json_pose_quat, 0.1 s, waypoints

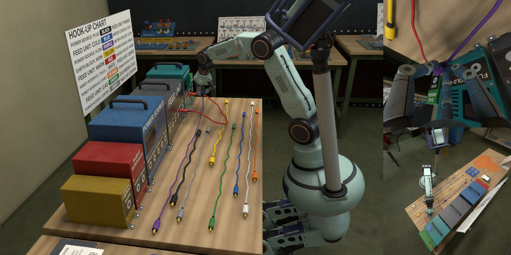R 481 -353 108, 23 -36 -90, 94 31 12, 9, tips 0 -27 145, 5 2 147, -5 1 146. Base. Camera 200 1225 719, 19 -87 -46, -98 -18 -5
{"arm": {"position": [0.481, -0.353, 0.108], "rotation": [0.204, 0.583, 0.782, -0.078], "gripper": 0.009, "thumb": [0.000, -0.027, 0.145], "index": [0.005, 0.002, 0.147], "middle": [-0.005, 0.001, 0.146]}, "base": [0.000, 0.000, 0.000]}

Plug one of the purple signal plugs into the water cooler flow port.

{"arm": {"position": [0.480, -0.347, 0.110], "rotation": [0.208, 0.521, 0.826, -0.058], "gripper": 0.022, "thumb": [0.000, -0.008, 0.138], "index": [-0.022, -0.013, 0.125], "middle": [0.021, -0.012, 0.125]}}
